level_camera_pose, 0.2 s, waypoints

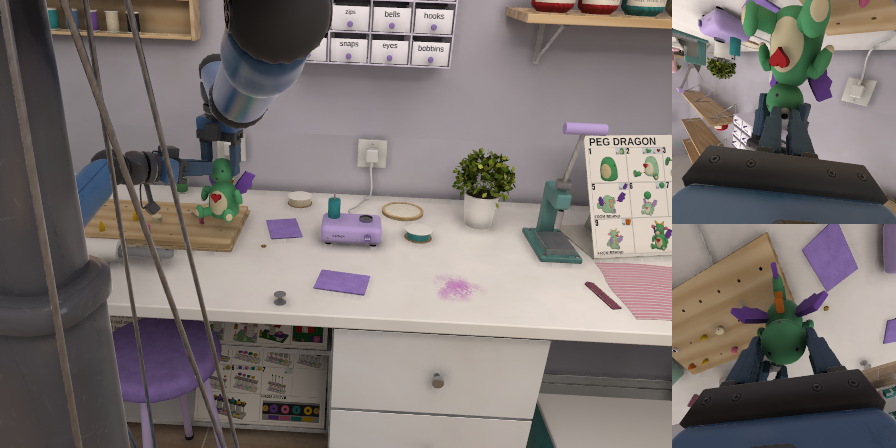R -254 446 1260, 0 100 0, 96 0 -28, 59. L -286 435 1231, 70 20 68, -70 1 72, 13. Base. Camera 626, 1 42 91, 100 -4 0
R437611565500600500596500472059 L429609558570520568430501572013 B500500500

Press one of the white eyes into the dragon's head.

R437611565500600500596500472049 L429609558570520568430501572000
